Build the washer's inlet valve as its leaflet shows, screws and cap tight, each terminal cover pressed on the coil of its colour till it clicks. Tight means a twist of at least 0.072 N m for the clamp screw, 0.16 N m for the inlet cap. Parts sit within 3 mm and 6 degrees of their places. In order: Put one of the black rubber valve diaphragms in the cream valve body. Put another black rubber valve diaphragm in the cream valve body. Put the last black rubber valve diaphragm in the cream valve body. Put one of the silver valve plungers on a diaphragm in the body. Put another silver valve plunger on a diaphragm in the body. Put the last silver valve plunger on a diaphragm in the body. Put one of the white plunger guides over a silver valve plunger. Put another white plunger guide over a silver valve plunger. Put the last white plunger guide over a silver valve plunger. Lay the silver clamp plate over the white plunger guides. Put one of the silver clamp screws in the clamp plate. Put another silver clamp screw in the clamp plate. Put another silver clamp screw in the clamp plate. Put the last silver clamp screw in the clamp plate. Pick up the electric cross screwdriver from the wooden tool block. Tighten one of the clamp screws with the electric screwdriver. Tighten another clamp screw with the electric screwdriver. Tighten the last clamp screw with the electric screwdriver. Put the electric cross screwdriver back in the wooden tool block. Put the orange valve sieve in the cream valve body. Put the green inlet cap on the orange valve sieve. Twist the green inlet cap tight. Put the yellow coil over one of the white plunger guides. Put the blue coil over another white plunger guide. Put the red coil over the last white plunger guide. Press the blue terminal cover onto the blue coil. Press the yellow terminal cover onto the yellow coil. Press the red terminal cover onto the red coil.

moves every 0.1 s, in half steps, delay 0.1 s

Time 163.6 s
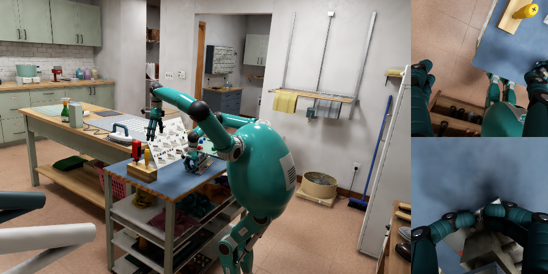C517 R491688672500600500434500575008t500487629i512513630m488512630e531610733 L444607605500600500524500597126t500575645i512426647m488426647e498562555

R500500500t500503500i500495500m500495500
Rt500500501i500495500m500495500
Rt500498500i500495500m500501500
R500502500t500500499i500501500m500499499
Rt500503498i500500499
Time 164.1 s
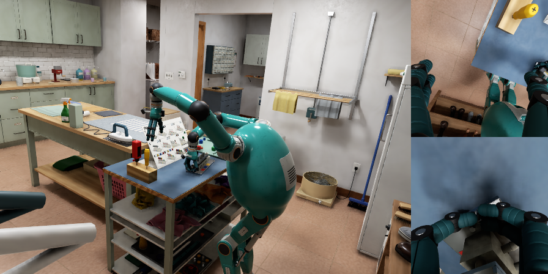C517 R491688672500600500434500575002t500488630i512506630m488509631e531610733 L444607605500600500524500597126t500575645i512426647m488426647e498562555

Rt500503499m500498499
hold
hold
Rm500497499
hold
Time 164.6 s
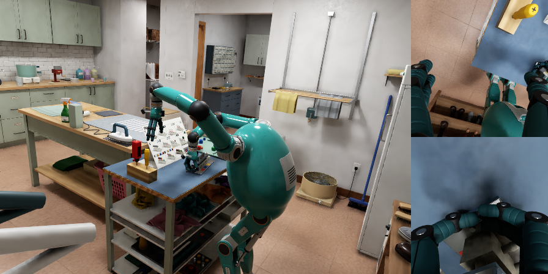C517 R491688672500600500434500575001t500490629i512507630m488509630e531610733 L444607605500600500524500597126t500575645i512426647m488426647e498562555

hold
hold
R500502500
hold
hold
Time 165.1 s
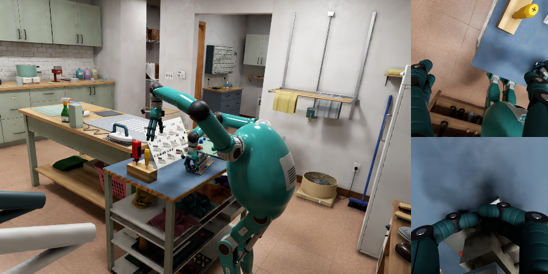C517 R491688672500600500434500575000t500490629i512507630m488508630e531610733 L444607605500600500524500597126t500575645i512426647m488426647e498562555

hold
hold
R500500500
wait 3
R500496500
R500492500
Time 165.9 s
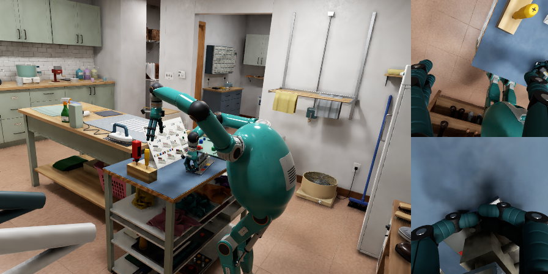C517 R491688672500600500434500575000t500490629i512507630m488508630e531610733 L444607605500600500524500597126t500575645i512426647m488426647e498562555

R500488500
R500488500i500499500
R500482500
R500476500
R500472500t500502500
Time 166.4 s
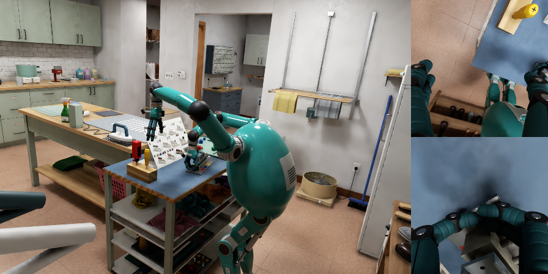C517 R491685672500600500434500575000t500490629i512506630m488508630e532609733 L444607605500600500524500597126t500575645i512426647m488426647e498562555

R500472500
R500482500t500502499
R500494500m500497499
Ri500499499
hold
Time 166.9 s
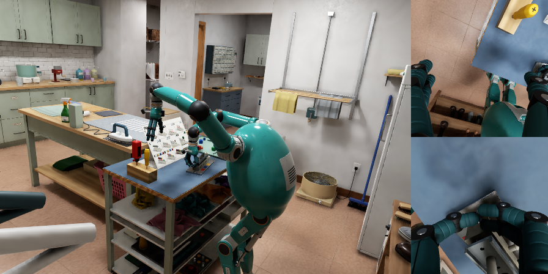C517 R492679672500600500434500575000t500491629i512506630m488508630e532606734 L444607605500600500524500597126t500575645i512426647m488426647e498562555

R500494500
R500466500
R501434503
R504414521e521446517
R509414547
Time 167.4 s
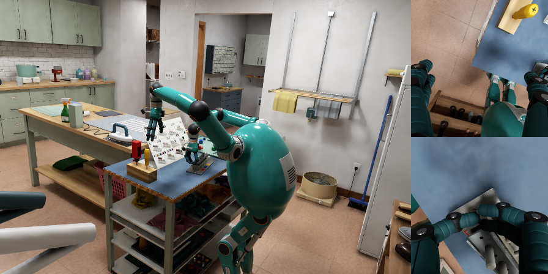C517 R491674672500600500434500575000t500490629i512506630m488507631e533602734 L444607605500600500524500597126t500575645i512426647m488426647e498562555

R516444582
R523484611
R525504627498500499500
R524510629e576506577
R525510627
